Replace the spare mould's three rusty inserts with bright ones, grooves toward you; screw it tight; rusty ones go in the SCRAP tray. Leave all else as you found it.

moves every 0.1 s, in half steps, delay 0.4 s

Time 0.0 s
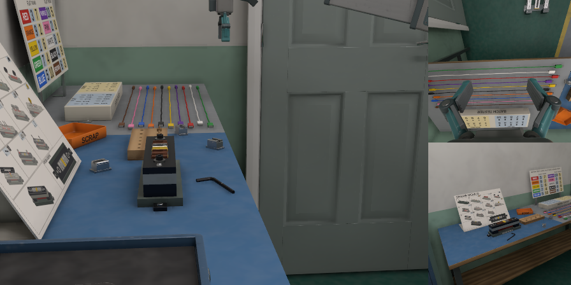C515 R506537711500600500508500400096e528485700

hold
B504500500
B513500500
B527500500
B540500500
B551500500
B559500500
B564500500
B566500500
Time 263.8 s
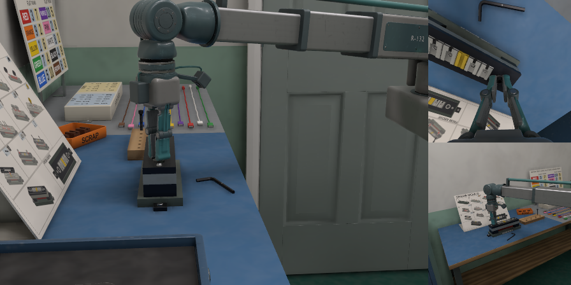C515 R473568497500600500550500413010e494513511

R500502500500658500500
R500502500500646500500
R500502500500626500500
R500502500500584500500
R500502500500546500500
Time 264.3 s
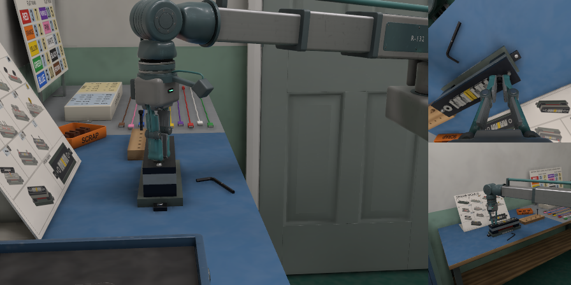C515 R473568498500600500437500422010e494513511

hold
hold
hold
hold
R500502500500502500510
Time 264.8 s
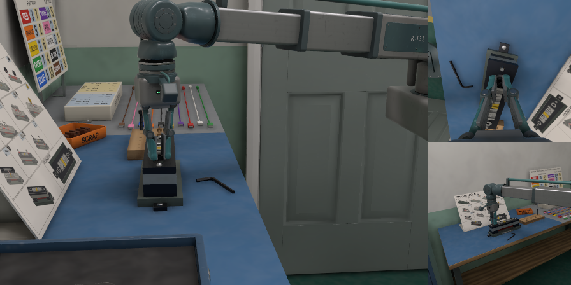C515 R473568498500600500405500468011e494513511

R500502500500500500509
hold
hold
hold
hold
R497486510500498500504
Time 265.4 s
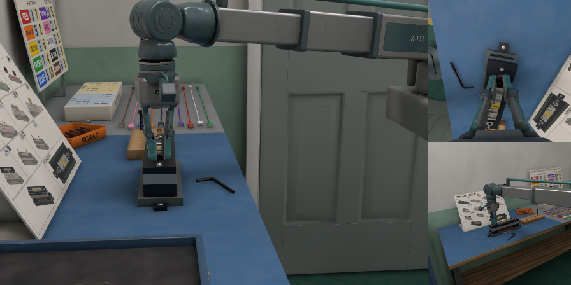C515 R473568498500600500405500470016e494513511

R494464528500496500500
R489456559500490500500
R483468595500482500500
R475486623500476500500
R472498639500472500500
R472500643500472500500
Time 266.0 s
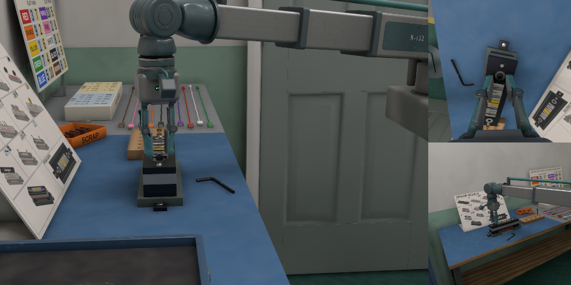C515 R473565500500600500405500468024e494512512

R472502645500472500500
R472502645500472500500
R472502645500472500500
R472502645502472500500
R472502645502472500500
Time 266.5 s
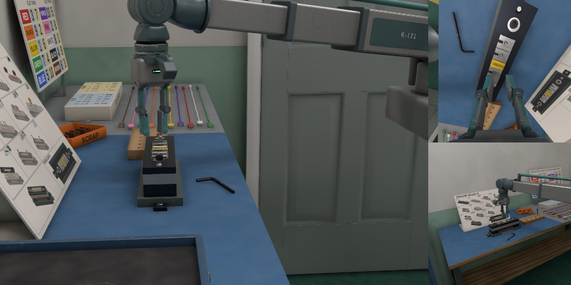C515 R468563527500600500413500451024e490509538

R472502645502472500500
R472502645500472500500
R472502645500472500500
R472502645500472500500
R472504645502474500500
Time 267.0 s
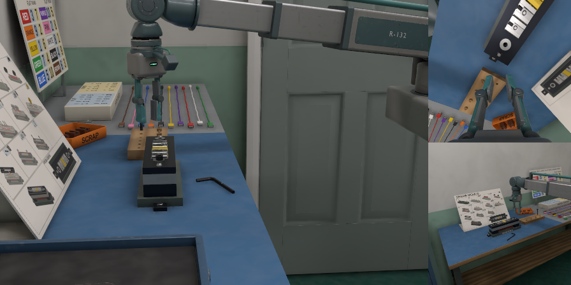C515 R462563557500600500424500435024e486509563

R472504645502474500500
R472502645502472500500
R472502645500472500500
R477502621500476500500
R486502577
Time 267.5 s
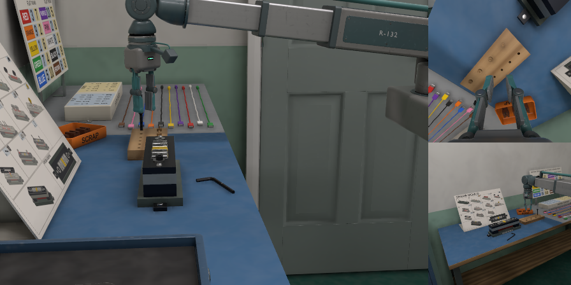C515 R457564583500600499436500423024e482509584

R492500536
hold
hold
hold
R500516500502500500497
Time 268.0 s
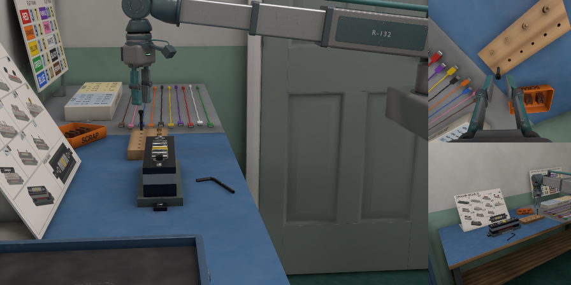C515 R452564607500600499450499414024e477510607

R500532500
R500538500
R500532500
hold
hold
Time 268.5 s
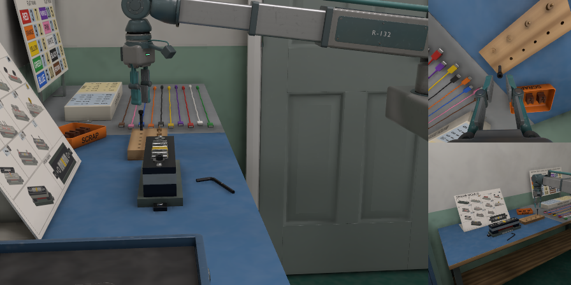C515 R452565607500600500450500413023e477510607

hold
R500500500500500500479
hold
hold
hold
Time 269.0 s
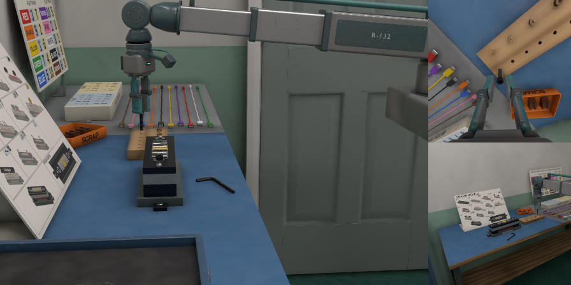C515 R452570607500600500450500413021e477515607

hold
hold
hold
hold
R500490500
R500480500
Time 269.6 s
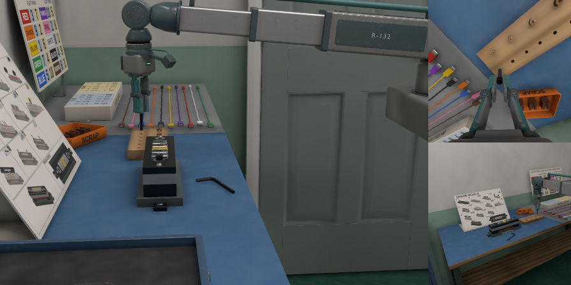C515 R452570607500600500450500413011e477515607

R500466500
R500458500
R500454500
R500454500
R500466500
hold
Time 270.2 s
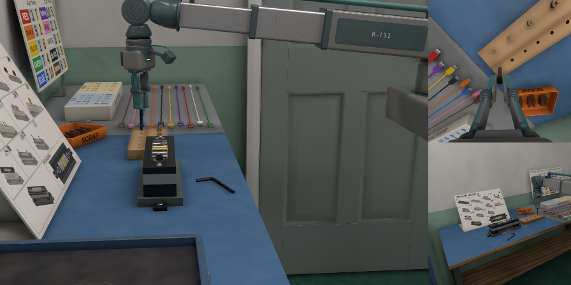C515 R452566607500600500450500413010e477513607

hold
hold
hold
R508492468500456500500
R516486437498414500500
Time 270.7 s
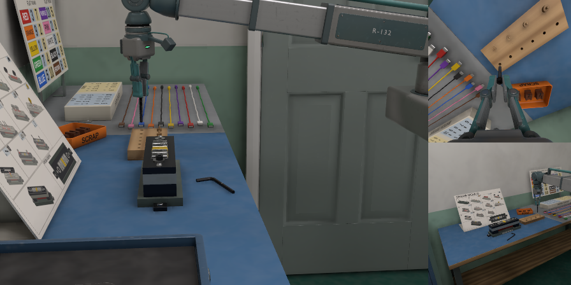C515 R452559607500600500450500413010e477506607

R523480411500378500500
R526480401500364500500
R526480401500360500500
R526480401498360500500
R526480401498360500500
R528478401500360500500
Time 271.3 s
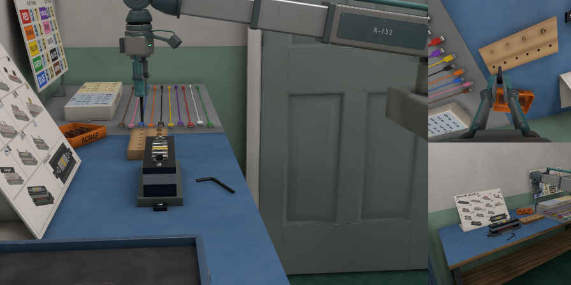C515 R454557598500600500492500400010e480504597

R528478401500360500500
R528478401500358500500
R526478401500358500500
R526480401498358500500
R526480401498360500500
